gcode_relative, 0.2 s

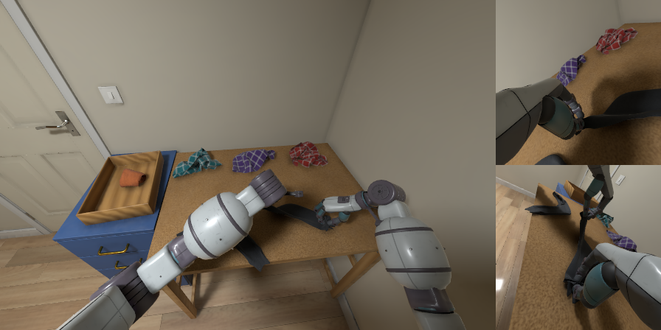R 556 -380 818, 1 2 -100, 53 85 2, 6, tips 23 50 149, 29 73 151, 6 79 152. L 624 -117 892, 0 1 -100, -100 1 0, 0, tips 23 -53 151, 31 -71 154, 7 -68 152. Base. Head -6 41. Camera 166 -8 1506, 75 -8 -66, -10 -99 0

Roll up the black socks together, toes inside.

T1 G91 G1 X-0.2 Y0.1 Z-0.8 A0.0 B0.0 C0.0 S11.9
T1 M100 (thumb) -0.7 -5.2 2.0
T1 M100 (index) 1.0 2.7 1.9
T1 M100 (middle) 0.0 -0.3 1.0
